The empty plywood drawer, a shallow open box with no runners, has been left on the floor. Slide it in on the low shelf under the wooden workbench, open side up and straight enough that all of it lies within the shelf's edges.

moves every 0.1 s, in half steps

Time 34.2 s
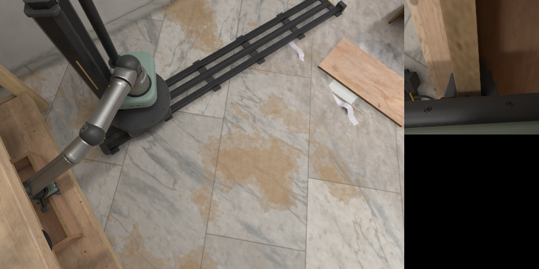C571 R324828279499600501418500442018e392748334

Re465516506
hold
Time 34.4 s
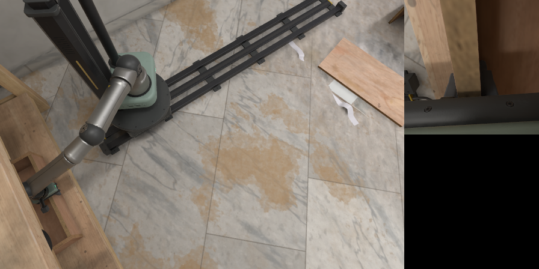C571 R324828278499600501418500442018e392748334

hold
hold
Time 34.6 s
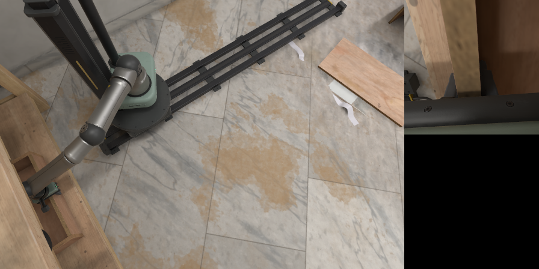C571 R324828279499600501418500442018e392747334

R500508500507500488540
R500508500507500488540
